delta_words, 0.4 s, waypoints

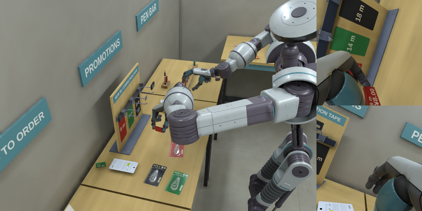R 173 1009 1729, -56 82 6, -75 -54 37, 64, tips 21 16 154, 34 100 154, 9 100 155. L -36 1034 1301, -20 85 -48, 79 -15 -60, 30, tips 21 -22 153, 22 -90 155, 9 -55 80. Base. Camera 1183, -2 56 83, 100 4 0

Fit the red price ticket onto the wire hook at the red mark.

R right 1 tipaway 0 open 1t500500500 L right 22 up 104 near 18 tipnear 1 cw 27 tipright 8 close 15t500492499i501508499m500500500
